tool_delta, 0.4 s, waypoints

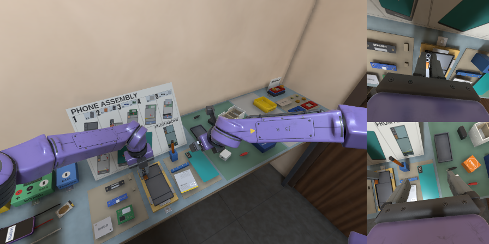R 79 497 441, -19 82 54, 89 -8 44, 94. L -162 616 397, 0 100 0, 88 0 47, 14. Base. Camera 1449, 0 66 75, 100 0 0

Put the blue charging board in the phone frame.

L500499495500500500515 B500500500
